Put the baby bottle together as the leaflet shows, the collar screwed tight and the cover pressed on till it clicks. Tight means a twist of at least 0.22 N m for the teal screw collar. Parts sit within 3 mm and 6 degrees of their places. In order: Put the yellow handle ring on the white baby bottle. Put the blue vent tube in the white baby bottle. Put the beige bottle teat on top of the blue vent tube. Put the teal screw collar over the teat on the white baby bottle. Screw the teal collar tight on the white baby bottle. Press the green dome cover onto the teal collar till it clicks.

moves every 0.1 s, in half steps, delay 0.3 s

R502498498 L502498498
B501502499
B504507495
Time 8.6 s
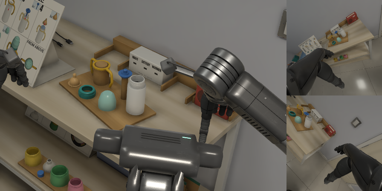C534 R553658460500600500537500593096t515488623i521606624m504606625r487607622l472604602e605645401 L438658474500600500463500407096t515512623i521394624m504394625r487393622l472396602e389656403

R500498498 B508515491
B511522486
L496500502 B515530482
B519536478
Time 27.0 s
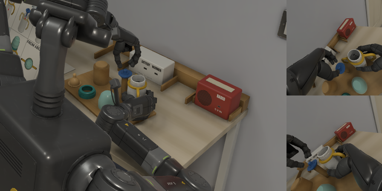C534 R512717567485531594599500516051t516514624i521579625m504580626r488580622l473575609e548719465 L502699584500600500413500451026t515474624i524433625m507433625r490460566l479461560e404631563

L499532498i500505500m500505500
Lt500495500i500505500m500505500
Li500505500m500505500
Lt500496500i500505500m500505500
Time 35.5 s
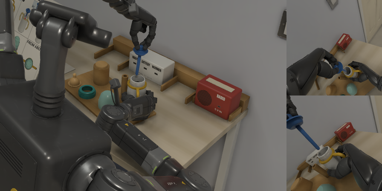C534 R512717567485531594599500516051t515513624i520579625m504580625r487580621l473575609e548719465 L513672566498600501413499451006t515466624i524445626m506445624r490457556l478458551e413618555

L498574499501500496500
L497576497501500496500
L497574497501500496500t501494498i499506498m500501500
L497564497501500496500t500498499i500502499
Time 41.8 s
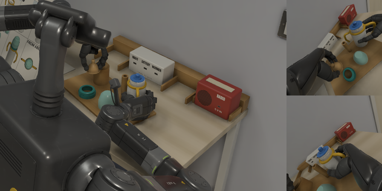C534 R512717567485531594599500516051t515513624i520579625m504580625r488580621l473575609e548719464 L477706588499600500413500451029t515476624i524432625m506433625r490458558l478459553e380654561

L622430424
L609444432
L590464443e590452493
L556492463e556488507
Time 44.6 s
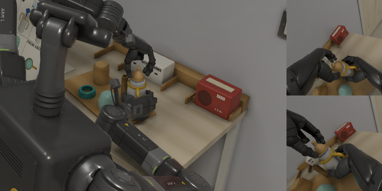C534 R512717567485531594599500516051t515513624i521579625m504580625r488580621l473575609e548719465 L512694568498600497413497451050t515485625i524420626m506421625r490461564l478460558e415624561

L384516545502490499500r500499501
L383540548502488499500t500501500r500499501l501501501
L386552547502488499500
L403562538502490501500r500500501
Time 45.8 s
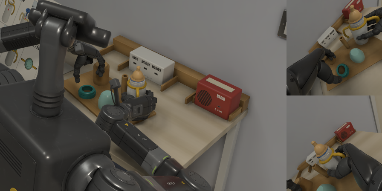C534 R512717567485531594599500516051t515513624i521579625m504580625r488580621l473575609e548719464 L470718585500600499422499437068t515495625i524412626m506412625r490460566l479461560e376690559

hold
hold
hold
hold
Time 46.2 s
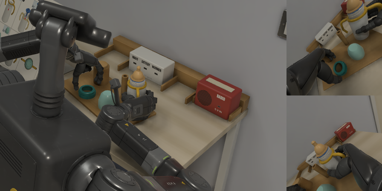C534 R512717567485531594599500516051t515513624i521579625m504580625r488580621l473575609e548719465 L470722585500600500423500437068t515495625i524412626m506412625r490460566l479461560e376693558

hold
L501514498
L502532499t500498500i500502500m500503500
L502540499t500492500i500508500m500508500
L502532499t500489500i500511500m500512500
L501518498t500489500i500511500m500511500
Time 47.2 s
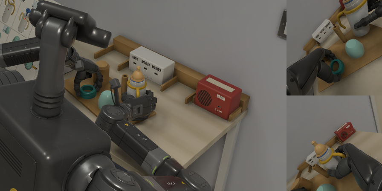C534 R512717567485531594599500516051t515513624i521579625m504580625r488580621l473575609e548719465 L471729586500600500423500437054t515489625i524420626m506420625r490460566l479461560e376696557

Lt502472495r500500497
Lt502470494i498517498m500516497r500500497l501499497
Lt502471494
Lr500500497l500500498
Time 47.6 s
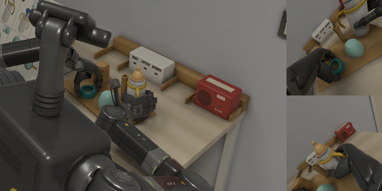C534 R512717567485531594599500516051t515513624i521579625m504580625r488580621l473575609e548719465 L470730586500600500423500437052t515487624i524419625m506420625r491460563l479461557e376697556

L501488496r500500497l500500498
L503466495500498500500
L509450495500496500500
L515448494500494500500t502470493r499499498l500499498
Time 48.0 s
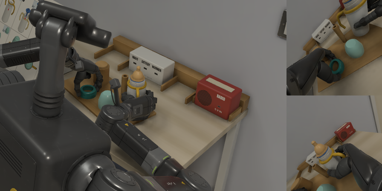C534 R512717567485531594599500516051t515513624i521579625m504580625r488580621l473575609e548719465 L470729586500600500423499437052t515487625i524420626m506421625r491460559l479461554e376696557

L518456491500492500500
L518462489500492500500e512452520
L518462491500492500500r500498499l500499499e518490518
L520462490499492498500e530528518
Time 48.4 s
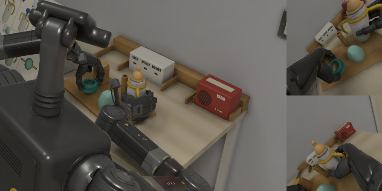C534 R512717567485531594599500516051t515513624i521579625m504580625r488580621l473575609e548719465 L473721585500600500425499434052t515487624i524420626m506421626r490460557l479460552e377686561

L522460490499492498500
L531452485500488500500
L542442480501484502500
L552434477501480502500
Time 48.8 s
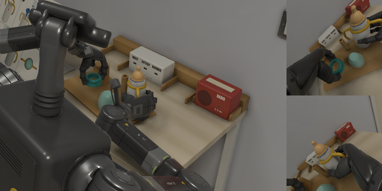C534 R512717567485531594599500516051t515513624i521579625m504580625r488580621l473575609e548719465 L476714583500600499429500430052t515487624i524420626m506421626r490458556l478459551e383688564

L555432474501478502500
L557430473500478500500
L558430471502478499500e605454535
L558430471502478499500e573404529
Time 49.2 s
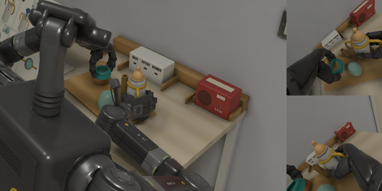C534 R512717567485531594599500516051t515513624i521579625m504580625r488580621l473575609e548719465 L485702579500600499438499421052t515487624i524420626m506421626r490458556l478459551e406697573

L558430471501476502500e555372524
L559428473500474500500e556370513
L566446469500468500500e563376503
L577476464500458500500e578386490
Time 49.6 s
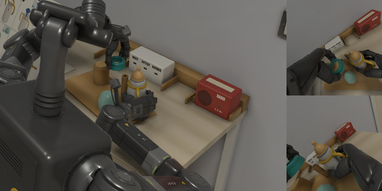C534 R512717567485531594599500516051t515513624i521579625m504580625r488580621l473575609e548719464 L497689574499600500451499413052t515487624i524420626m506421626r490458556l478459551e423682579

L568514468500458500500e567412485
L542550480502470499500e534448488
L514562492502486499500e501484498
L501550496e494496500
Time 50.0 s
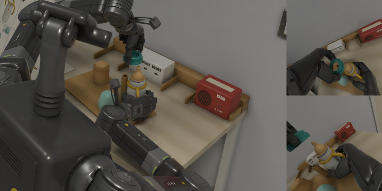C534 R512717567485531594599500516051t515513624i521579625m504580625r488580621l473575609e548719465 L510684568499600499475499403052t515487624i524420626m506421626r490458556l478459551e437660577

L499528496e494502502
Le494500502
L501500498500500500500
hold
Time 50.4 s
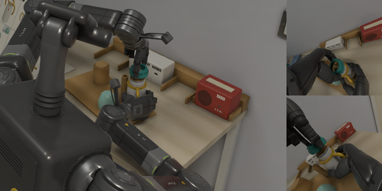C534 R512717567485531594599500516051t515513624i521579625m504580625r488580621l473575609e548719465 L512694567499600500481500402052t515487624i524420626m506421626r490458556l478459551e438657577

hold
hold
L499498496
hold
hold
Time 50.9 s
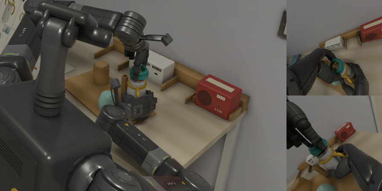C534 R512717567485531594599500516051t515513624i521579625m504580625r488580621l473575609e548719465 L512695567499600500481499402052t515487624i524420626m506421626r490458556l478459551e438657577

hold
L497500490514500498500e503482495
L494504485528500496500e508470492
L495506483532500495500e510466491
L496510487526500495500e510472493
L498506494e504474491
L499506498506500500500e504480493
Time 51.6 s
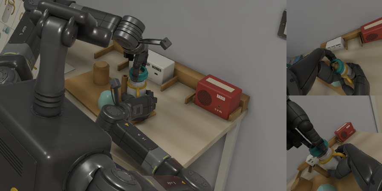C534 R512717567485531594599500516051t515513624i521578625m504580625r488580621l473575609e548719465 L511695566501599511481511402052t515487624i524420626m506421626r490458556l478459551e439653576

L500504500e503488495
L501500502500500500500e497490497
L501502504496500501500t502470494i499515497m499515495r499499500e493490498
L501504502492500500500e489486497
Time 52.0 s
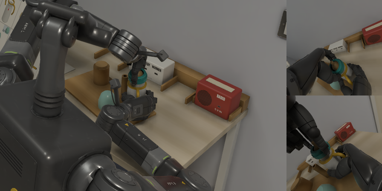C534 R512717567485531594599500516051t515513624i521579625m504580625r488580621l473575609e548719465 L511697566502598520481520404052t515487624i524420626m506421626r490458556l478459551e440649574

L501504502480500504500e484484496
L501504502473500506500
L501500502478500504500
L500500500488500501500
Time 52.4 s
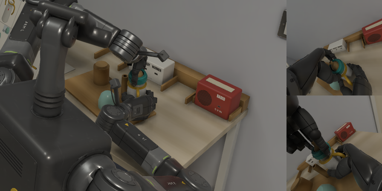C534 R512717567485531594599500516051t515513624i521579626m504580625r488580621l473575609e548719465 L511699567502599516481516403051t515488624i524421625m506422625r490457556l478459551e438646574

hold
hold
L501500496498500501500
L501502498494500502500
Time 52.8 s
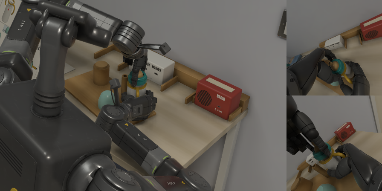C534 R512717567485531594599500516051t515513624i521579626m504580625r488580621l473575609e548719465 L511699567499600503481503402051t515488624i524421625m506422625r489457556l478459551e436647574

L499502498
L499502498
hold
hold
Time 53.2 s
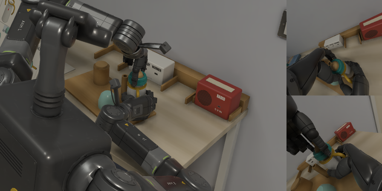C534 R512717567485531594599500516051t515513624i521579626m504580625r488580621l473575609e548719465 L512700567498600501481500402051t515488624i524421625m506422625r489457556l478459551e435647574

L499498496500520500500
L499498498500540500500
L499498498500562500500
L499500498498576501500e427528508
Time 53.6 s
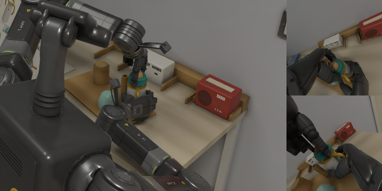C534 R512717567485531594599500516051t515513624i521578626m504580625r488580621l473575609e548719465 L512700567498600500477500403051t515488624i524421625m506422625r489457556l478459551e434648575

L499498496498586501500
L499498496498586499500
L499498496499588498500e435530498
L499498498499588498500
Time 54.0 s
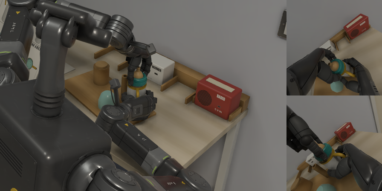C534 R512717567485531594599500516051t515513624i521578626m504580625r488580621l473575609e548719465 L511700567498600500435498424051t515488624i524421625m505422625r489457556l478459551e422652576

Rt502529494r500497500 L499498498498588501500
L499498498498588501500
L499498496498588499500
L499498496498588499500
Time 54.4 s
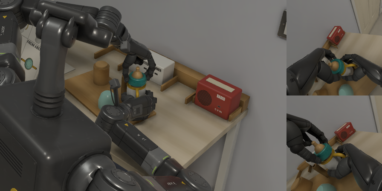C534 R512717567485531594599500516051t514513624i521578626m504580625r487580621l473575609e548719465 L511700567498600501404498473051t515487624i524421625m505422625r489457556l478459551e412658576

L499498496498588501500e525516507
L499498496498588501500t500470494
L499498496499588502500
L499500496499588502500e565510509
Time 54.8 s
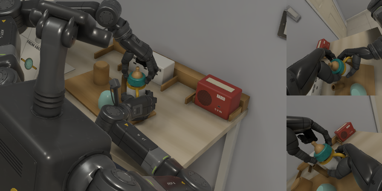C534 R512717567485531594599500516051t514513624i521578626m504580625r487580621l473575609e548719465 L511700567499600501405499530051t515487624i524420625m505421625r489457556l478459551e413662577

L499498498499588502500
L499498498498586501500t501477496i499512498m501511497
L499498498498570501500t501492500i500504500m500504500e566500500
L499498496500552500500t500501500i500499500m499500500
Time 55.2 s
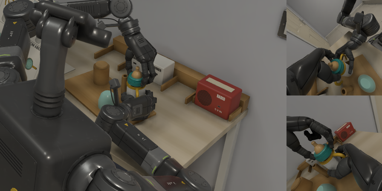C534 R512717567485531594599500516051t515513624i521578626m504580625r487580621l473575609e548719465 L511700567499600501438499578051t513487624i524420625m505421625r489457556l478459551e425664579

L499498496501530502500t501501500i500499500m499499500
Lt500501500i500498500m500498500
Lt500502500i500498500m501498500
L499498498502496499500t500505500i500495500m501496500r500501501l500501501
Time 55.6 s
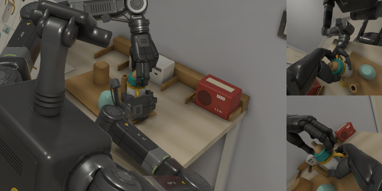C534 R512717567485531594599500516051t515513624i521578626m504580625r487580621l473575609e548719465 L511700567499600500471500596055t514489624i524419625m505419625r489457556l478459551e435664578

L499498498502478499500t501503500m501495500r500500503l501503503
L499498498502460499500t501501500i500499500m501497500r500501504l501502505
L499496498500456500500t501499500m501500500
L499496496500462500500m500501500r501503504l500500502
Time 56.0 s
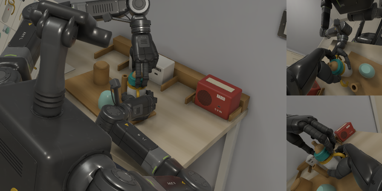C534 R512717567485531594599500516051t515513624i521578626m504580625r487580621l473575609e548719465 L511701567498600500468499595063t514493624i524414625m506415625r490458557l478460552e434664578

L501496496500466500500r500502504l500500502
L501498496500468500500r500501505e468496499
L499498498502468499500t500499500l501500502
L499498498502464499500
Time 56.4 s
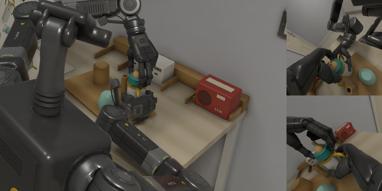C534 R512717567485531594599500516051t515513624i521578626m504580625r487580621l473575609e548719465 L511701567498600500444499583062t515492624i524415625m506415625r490460563l478461556e427665579

L499496498502444499500l500500502
L499496498502424499500e446490492
L499496496502410499500l500500501
L501498496501406498500
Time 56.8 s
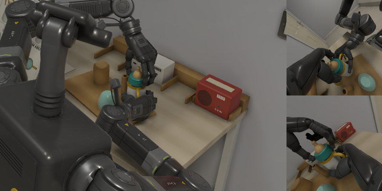C534 R512717567485531594599500516051t515513624i521578626m504580625r487580621l473575609e548719465 L511701567498600500423498564062t515492624i524415625m506415625r490460566l479461558e420664578

L501498496501404498500e466478491
L501498496502404499500
L501496496502404499500
L501496498502404499500
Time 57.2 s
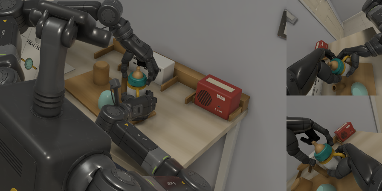C534 R512717567485531594599500516051t515513624i521578626m504580625r487580621l473575609e548719465 L511701567498600500400498508062t515491624i524415625m506415625r490460566l478461559e412661576

L501496498502404499500e540468501
L499498498502402499500
L499498498502402499500
L501496498502408499500t500497500i500503500m500503500e579462494
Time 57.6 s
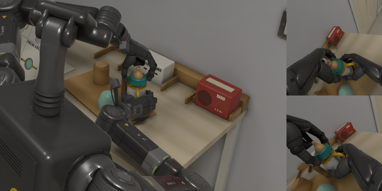C534 R512717567485531594599500516051t515513624i521578626m504580625r487580621l473575609e548719465 L511701567498600500415499447062t515491624i524415625m506415625r490460566l478461559e415655576

L501496498502422501500t500492500i500506500m500508500
L499496498501442502500t500495500m500505500
L499500498501466502500t501501500i500501500m500501500
Lt502490499i499504500m500504499r500500499l501500499
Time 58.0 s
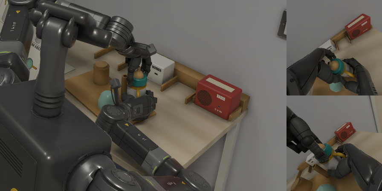C534 R512717567485531594599500516051t515513624i521578626m504580625r487580621l473575609e548719465 L512700567499600500460500408056t514489624i524418625m506418625r490460566l478461559e429648575

Lt503478497i499509499m500509498r500500497l501500498
L499498496t503469494i498514498m500513497l501500497
Lr500500497
Lt503470494i499516498m500515497r500500497l501500497
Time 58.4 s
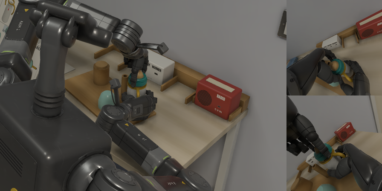C534 R512717567485531594599500516051t515513624i521578626m504580625r487580621l473575609e548719465 L511701567499600500474500403053t514488624i524419625m506420625r490460565l479461558e433647574

Li499516498r500500497
Lr500500497l500499498
Lr500499497l500500498
L499498498500510500500
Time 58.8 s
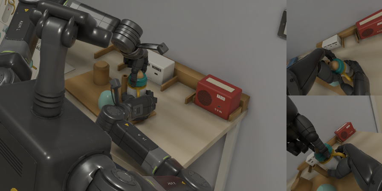C534 R512717567485531594599500516051t515513624i521578626m504580625r487580621l473575609e548719465 L511701567498600500474500403052t514487624i524420625m507420625r490460561l479461555e433647574

L501498498500528500500r500499497l500499498
L499498498498552501500
L499498496498570501500e433524506
L499498498498582501500r500499499l500499499
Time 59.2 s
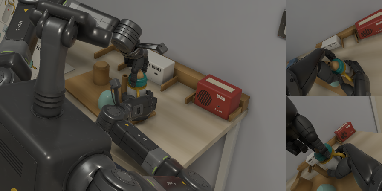C534 R512717567485531594599500516051t515513624i521578626m504580625r487580621l473575609e548719465 L511701567498600500467500406052t515487624i524420625m507421625r490459558l479461553e431648575

L499498496499586498500
L499498496498588499500e435534500
L499498496498586499500r499498499l500499500
L499500496498586501500
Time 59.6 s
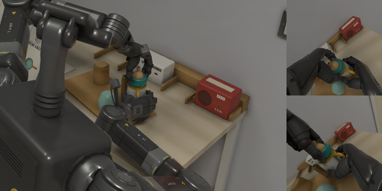C534 R512717567485531594599500516051t515513624i521578626m504580625r487580621l473575609e548719465 L511701567498600500425499434052t515487624i524420625m507421625r490458557l478459551e419653576

L499500498498586501500
L499500498498588501500e497518503
L499500498498588501500
L499498496498586501500
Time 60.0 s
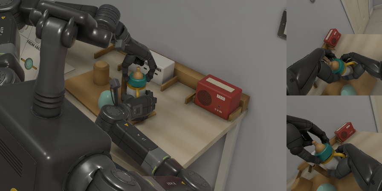C534 R511717567485531594599500516051t515513624i521578626m504580625r487580621l473575609e548719465 L511701567498600500401498486052t515487624i524420625m507421625r490457556l478458551e411659576

L499498496498588501500
L499498496498588501500
L499500496499588502500e560508508
L499498496499586502500
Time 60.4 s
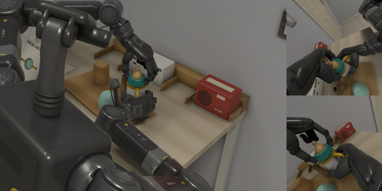C534 R511717567485531594599500516051t515513624i521578626m504580625r487580621l473575609e548719465 L512701567499600500409499542052t515487624i524420625m506420625r490457556l478458551e415662577

L499498496501588502500
L499500496500578500500t500484498i499508499m500507498
L499498498500562500500t501500500i500501500m500501500
Rt503530494i499486497m500488496 L498498499501540502500t500501500i500499500m500499500e539496497
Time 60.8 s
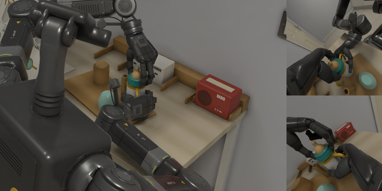C534 R511717567485531594599500516051t515513624i521578626m504580625r487580621l473575609e548719465 L512701567499600500448499586052t515487624i524420625m506420625r490457556l478458551e428664578

L498498499501520502500t501501500i500498500m500499500
Lt500501500i500498500m500498500
Lt500502500i500498500m500498500
L501498496500488500500t500504500i500497500m500497500r500502504l501502502
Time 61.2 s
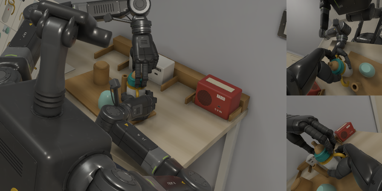C534 R512717567485531594599500516051t515513624i521578625m504579625r487580621l473575609e548719465 L511701567499600500477500597056t515489625i524417625m506418625r490457556l478458551e436664578

L501498496502466499500t500503500m500497500r500501503l500501503
L499498498502442499500t500501500i499500500m500498500r500502507l501502505
L499496498502420499500m500501500r500500504l500501503e427492500
L499496498502410499500i500501500m500501500r500500504
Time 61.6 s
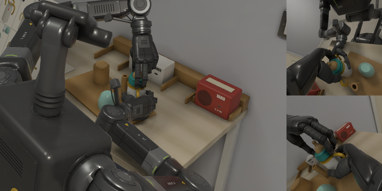C534 R512717567485531594599500516051t516513624i520578625m504579624r487580621l473575609e548719465 L512701567498600500469500595062t515492625i524414625m506415625r490458559l478459553e434664578

L499496496502406499500r500500502l500500502
L499496496502404499500r500500502
L501496496501404498500r500500502
Rt500530494m501488497r501497500 L501496498501404498500l501500502e457478489
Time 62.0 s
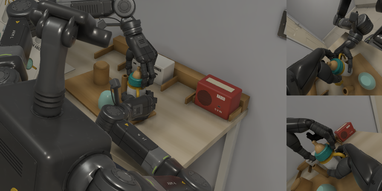C534 R512717567485531594599500516051t516513624i520578625m504579624r487579621l473575609e548719465 L511701567498600501423498563062t515492625i524415625m506415625r490459563l478460556e420663578

L501498496501404498500r500501501
L501496496502404499500
L501498496502404499500l500501501
L501496498502402499500e529470500
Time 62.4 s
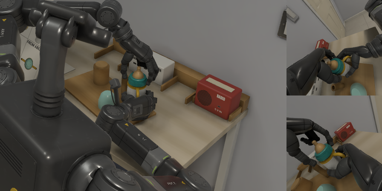C534 R512717567485531594599500516051t516513624i520578625m504579624r488580621l473575609e548719464 L511701567498600500400498504062t515492625i524415625m506415625r490459566l479460559e411659576

L501498498502402499500
L501496498502402499500e564458498
L499498498502402499500
L499496498502414501500t500495500i500505500m500505500
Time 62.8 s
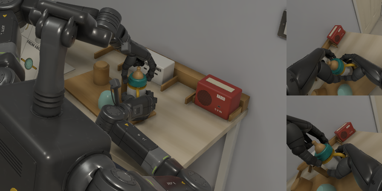C534 R512717567485531594599500516051t515513624i521578625m504579624r488580621l473575609e548719464 L511701567499600500418499443062t515492625i524415625m506415625r490460566l478461560e416654576

L499498498502430501500t500490500
L499498498501452502500t500495500i500505500m500505500
L499498498t501502500i499500500m500505500
Lt502495500i499503500m500503500
